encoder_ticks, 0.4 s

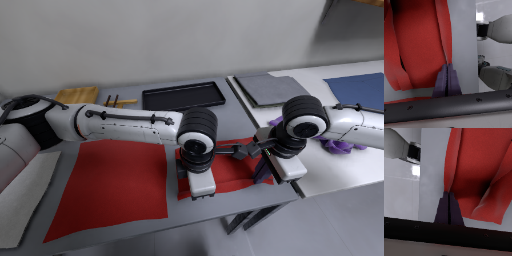R joints 75 54 -85 127 79 -90 -28, 352 -198 13, 0 0 -100, 98 19 0, 2. L joints 77 12 -88 113 78 -93 20, 319 -12 13, 0 -1 -100, -98 -19 0, 2. Torso joints 280. Base. Head 0 48. Camera 148 0 468, 67 0 -74, 0 -100 0
2903,2660,1086,3491,2946,1027,1728,2,2925,2189,1041,3329,2933,986,2279,2,280,0,0,2048,2047,2595

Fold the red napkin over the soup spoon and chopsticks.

2899,2661,1084,3491,2943,1030,1727,0,2924,2184,1037,3323,2930,984,2279,0,280,0,0,2048,2047,2595
